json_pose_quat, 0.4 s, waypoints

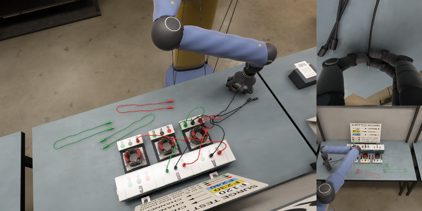R 618 69 3, -9 2 -100, -59 -81 4, 5, tips 0 -16 158, 15 9 160, -15 14 159. Base. Camera 1163 -426 992, -46 2 -89, 14 99 -5
{"arm": {"position": [0.618, 0.069, 0.003], "rotation": [0.005, 0.950, -0.308, -0.046], "gripper": 0.005, "thumb": [0.000, -0.016, 0.158], "index": [0.015, 0.009, 0.160], "middle": [-0.015, 0.014, 0.159]}, "base": [0.000, 0.000, 0.000]}

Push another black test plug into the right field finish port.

{"arm": {"position": [0.618, 0.070, 0.010], "rotation": [0.004, 0.950, -0.308, -0.047], "gripper": 0.000, "thumb": [0.000, -0.011, 0.157], "index": [0.015, 0.006, 0.159], "middle": [-0.015, 0.009, 0.158]}, "base": [0.000, 0.000, -0.001]}
